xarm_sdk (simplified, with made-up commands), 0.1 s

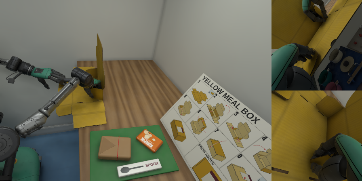R 601 25 818, 18 -3 -98, 33 94 3, 0, tips 16 44 121, 21 57 125, 5 53 123, -12 54 122, -23 54 109. L 419 205 790, 50 5 -87, -79 44 -43, 96, tips 15 12 123, 20 -110 122, 4 -106 125, -12 -107 121, -28 -104 102. Base. Camera 500 -640 1350, 39 72 -58, 91 -39 13
right.set_servo_cartesian([601.0, 25.3, 817.9, 178.1, 10.2, 160.3])
right.set_gripper_position(0)
right.move_thumb(16.1, 43.8, 121.5)
right.move_index(21.2, 57.2, 124.5)
right.move_middle(4.5, 53.4, 123.0)
right.move_ring(-12.2, 53.6, 121.8)
right.move_little(-22.9, 53.7, 108.8)
left.set_servo_cartesian([419.5, 204.9, 790.3, -153.8, 15.0, -111.9])
left.set_gripper_position(850)
left.move_thumb(15.2, 12.4, 123.0)
left.move_index(20.3, -110.0, 122.5)
left.move_middle(3.7, -106.5, 125.3)
left.move_ring(-12.3, -106.6, 121.3)
left.move_little(-28.1, -104.4, 102.2)
base.move(0.0, 0.0, 0.0)

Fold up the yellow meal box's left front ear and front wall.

right.set_servo_cartesian([600.3, 24.0, 795.5, 180.1, 8.5, 161.0])
right.move_thumb(18.8, 68.3, 108.5)
right.move_index(20.1, 40.4, 117.5)
right.move_middle(4.6, 49.4, 121.3)
right.move_ring(-12.2, 54.0, 121.8)
right.move_little(-27.1, 55.1, 109.3)
left.set_servo_cartesian([421.9, 205.5, 786.0, -154.5, 14.6, -112.3])
left.move_thumb(14.8, 11.9, 123.4)
left.move_index(22.3, -107.0, 123.5)
left.move_middle(4.0, -107.0, 125.3)
left.move_ring(-12.5, -106.9, 121.5)
base.move(-0.1, 0.0, 0.0)
